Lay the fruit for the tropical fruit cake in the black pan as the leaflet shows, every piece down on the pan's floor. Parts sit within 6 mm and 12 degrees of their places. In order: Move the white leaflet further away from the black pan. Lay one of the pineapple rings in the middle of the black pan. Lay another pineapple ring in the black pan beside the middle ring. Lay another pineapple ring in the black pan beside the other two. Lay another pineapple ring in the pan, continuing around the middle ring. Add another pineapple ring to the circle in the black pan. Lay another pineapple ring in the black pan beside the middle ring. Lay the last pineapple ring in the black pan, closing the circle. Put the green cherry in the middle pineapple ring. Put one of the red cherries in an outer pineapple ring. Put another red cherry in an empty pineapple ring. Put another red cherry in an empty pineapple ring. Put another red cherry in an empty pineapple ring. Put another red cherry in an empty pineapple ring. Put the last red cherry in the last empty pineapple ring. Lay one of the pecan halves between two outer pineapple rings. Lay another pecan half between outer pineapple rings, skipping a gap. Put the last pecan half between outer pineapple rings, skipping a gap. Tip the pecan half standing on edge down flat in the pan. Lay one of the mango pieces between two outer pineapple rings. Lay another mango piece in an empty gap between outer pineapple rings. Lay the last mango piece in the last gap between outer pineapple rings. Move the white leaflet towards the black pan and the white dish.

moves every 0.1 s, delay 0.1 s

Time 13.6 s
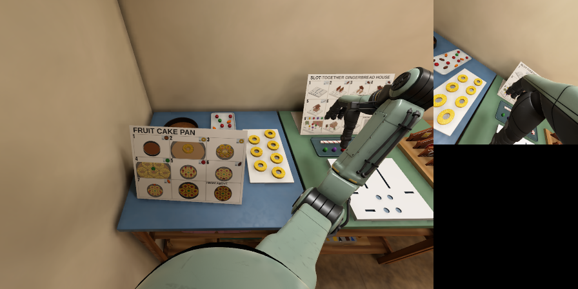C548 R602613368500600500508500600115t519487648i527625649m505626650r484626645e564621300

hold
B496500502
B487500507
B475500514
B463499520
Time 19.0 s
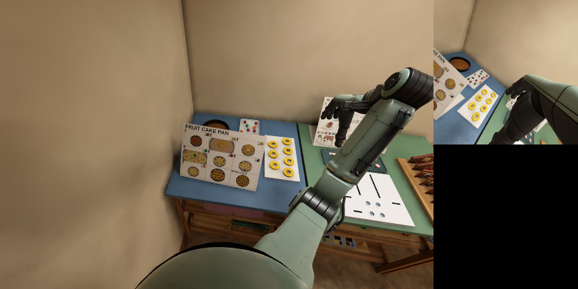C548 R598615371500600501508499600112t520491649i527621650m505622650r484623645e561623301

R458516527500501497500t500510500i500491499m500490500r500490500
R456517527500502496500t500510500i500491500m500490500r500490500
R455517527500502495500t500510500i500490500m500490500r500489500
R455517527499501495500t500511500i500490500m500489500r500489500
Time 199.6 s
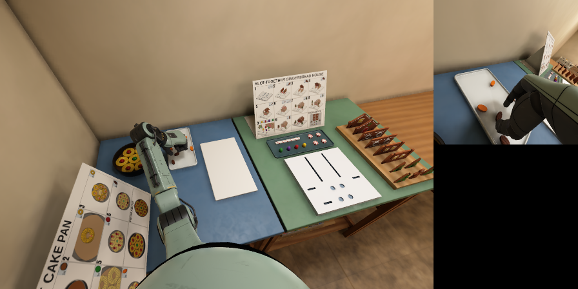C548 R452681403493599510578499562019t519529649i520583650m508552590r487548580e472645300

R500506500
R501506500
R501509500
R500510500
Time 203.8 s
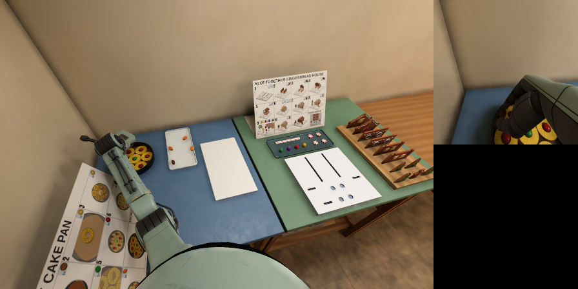C548 R385675400455589512527500596012t519533648i521577650m508553586r487548576e459642296

hold
R500504500
R499507500501501500500
R499508499
R500508499500501500500
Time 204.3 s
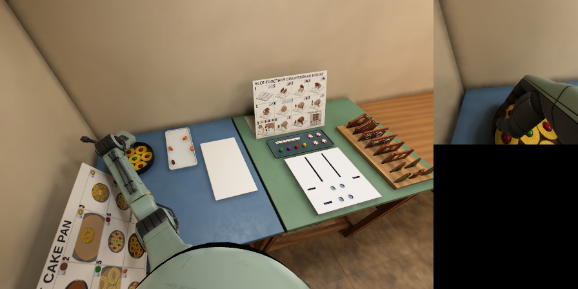C548 R385677400455588513527500596012t519533648i521577650m508553586r487548576e459642295

R500509500
R499508500
R498507500
R497505501
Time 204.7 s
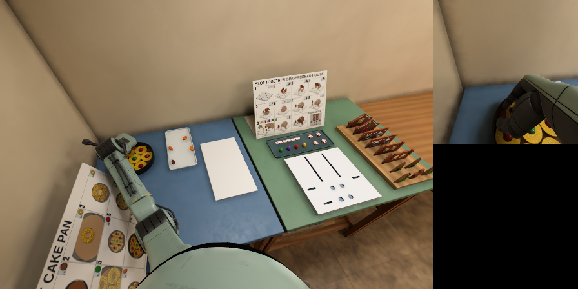C548 R385680400455588513528500596012t519533648i521577650m508553586r487548576e459642295

R497503501
R498502500
R499501500
hold
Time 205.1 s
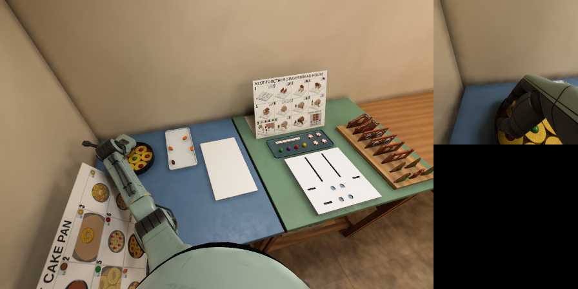C548 R384682400455588513528500596012t519533648i521577650m508553586r487548576e458641295

hold
Rt500501500
Rt501500500i500501500
Rt500499500
Rt500499500
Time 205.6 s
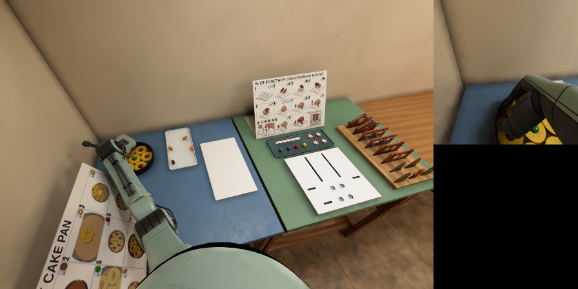C548 R384682400455588513528500596012t519533648i521577650m508553586r487548576e458641295

Rt500498500i500502500
hold
Rt501498500i500503500
Ri500504500
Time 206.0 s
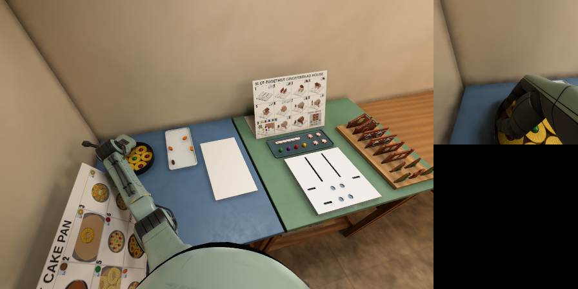C548 R384682400455588513528500596014t519532648i521577650m508553586r487548576e458641295

R500496501t501498500
R500490501500499500500t501498500i499504501
R502483500500498499500
R507480499499496497500t501500501i500503501m500500504r500500504
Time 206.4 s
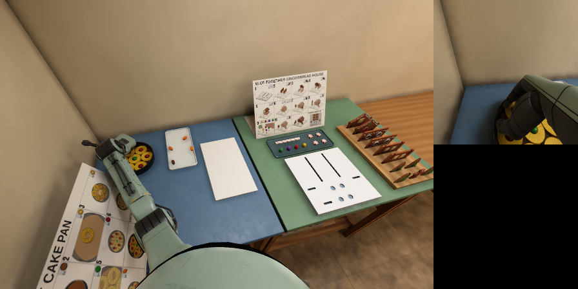C548 R384681400455588513528500596017t519530648i521579650m508553586r487548576e458641296

R519483498498493494500t500501501i500501500m500500503
R532489497498490491500i500499499
R542495496498488489500t500501500m499500501
R548498495498487488500i500499500
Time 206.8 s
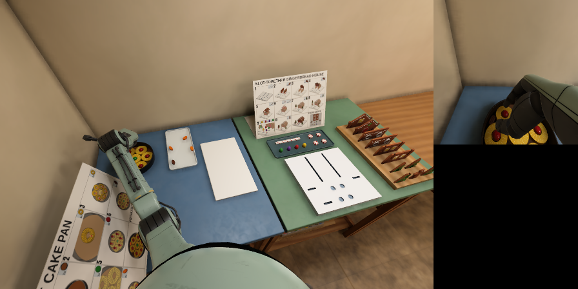C548 R392673399462592507518500598018t520530649i520582650m508552589r487548580e462643296

R549499494499487488500
R548500494499486487500
R547500494500486487500
R546500494500487487500
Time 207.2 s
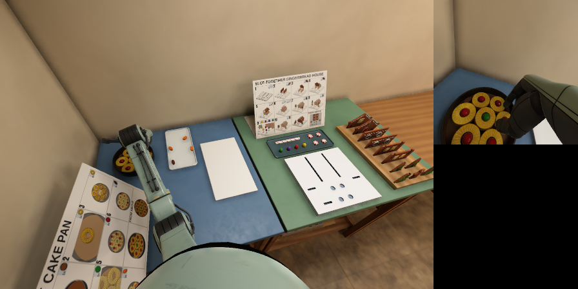C548 R414673396479598500498499600017t520531649i520581650m508552590r487548580e471647295

R546500494501487487500
R545500494502487488500
R542502493502487489500
R538503494502488489500
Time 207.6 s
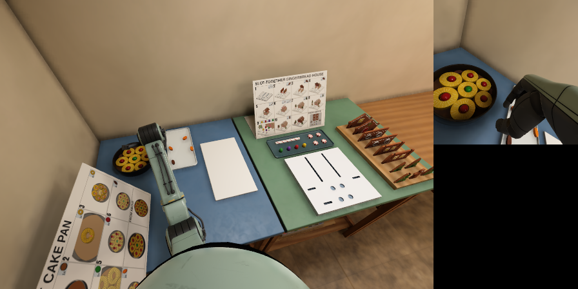C548 R435673393498600501478499597017t520531649i520581650m507552590r487548580e479651293

R531506495502491491500
R521510497501495494500
R511509498500497497500
R505504500
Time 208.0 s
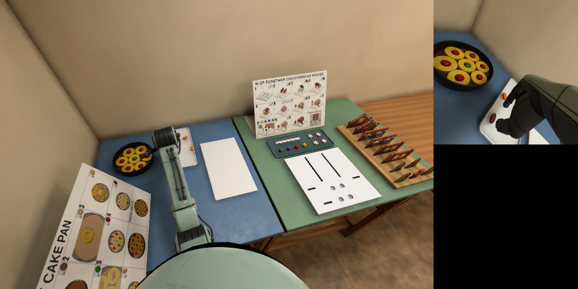C548 R449675391510599504464500593017t520531649i520581650m507552590r487548580e484655289

R501501500
hold
hold
hold
R496505499501499500500t500498500i500502500
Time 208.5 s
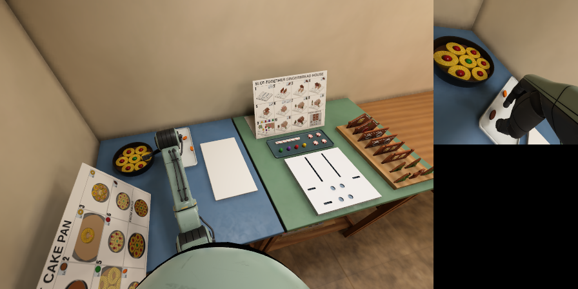C548 R450676391511599504463500593017t520531649i520581650m507552590r487548580e485655289

R493510498502499500500
R496511498
R499510500
R500511501i499500500
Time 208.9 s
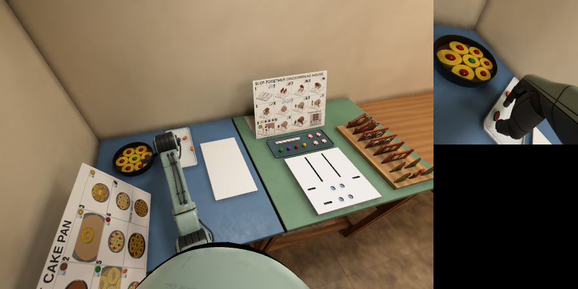C548 R448680390511599506462499592020t520529649i521583650m507552590r487548580e485656287

R500511500
R500511499
R500510500
R500506500
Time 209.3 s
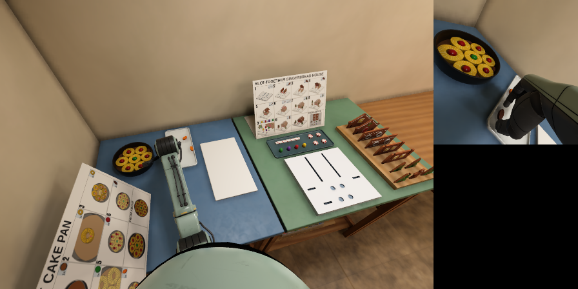C548 R448685390511599506462499593020t520529649i520583650m507552590r487548580e485657285

R501503500
hold
hold
Rt500502500i500497500
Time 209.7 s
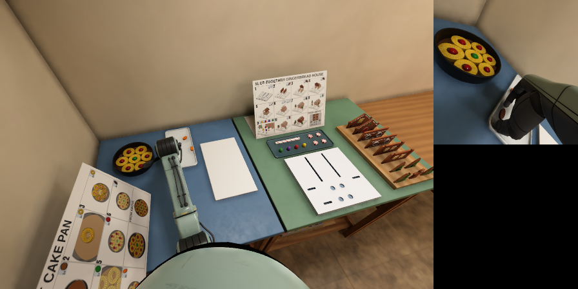C548 R448685391511599506462499593020t520529649i520583650m507552590r487548580e485657285

Rt500506500i501494500
Ri501494500
Rt500506500i501494500
Rt500506500i500494500
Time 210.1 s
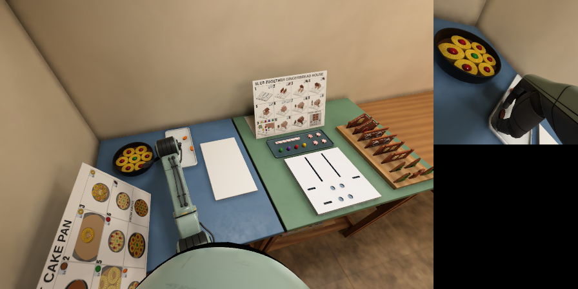C548 R448685391511599506462499593014t519532649i521577650m507552590r487548580e485657285

Rt500506500i500494500
Rt501504499i500497499m500500499r500500499
Rm500500498r500500498
Rm500500497r500500497
R500499500
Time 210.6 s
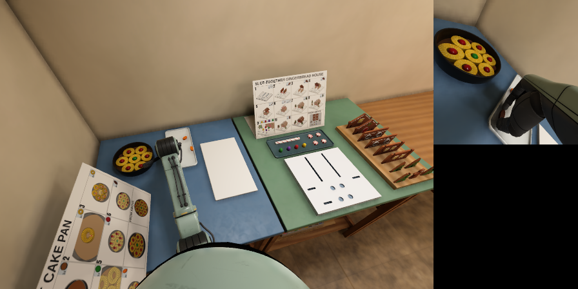C548 R448685391511599506462499593012t519533649i521575650m507553589r487548579e485657285

R500495500
R500488500501498501500
R499483500500496501500
R497484499499494502500
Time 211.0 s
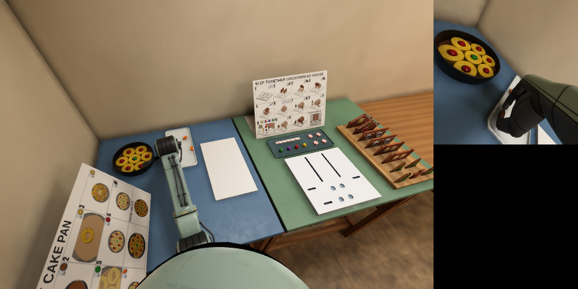C548 R448683390511599506461498592012t520533649i521575650m508553587r487548577e486657285

R495487498499491502500
R492489498499489502500
R489490497498488503500
R486491496497487503500
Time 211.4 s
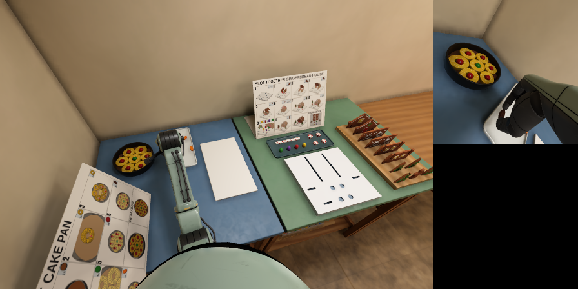C548 R446677390507600506449498586012t520533649i521575650m508553587r487548577e486655288

R484492495497486503500
R482492495497484503500
R481493494496483503500
R481494495496482503500t499503499m500500499r500501499
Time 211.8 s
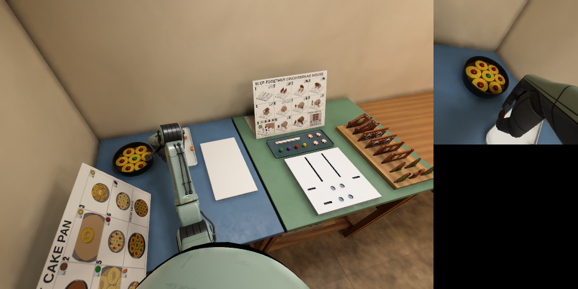C548 R438673387502600503432499573012t520533649i521575650m508553587r487548577e485653293

R481495495496482504500
R482495495496482503500
R482496495495482502500
R481497495495482502500
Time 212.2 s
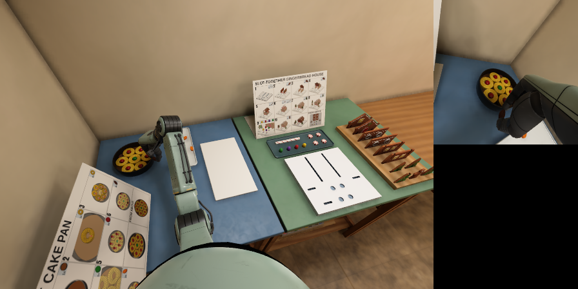C548 R430671385498600497414499551012t519533649i521575650m508553586r487549576e483648300

R481498495495483502500
R482499496495483502500
R482499496496482502500
R482499495496483501500
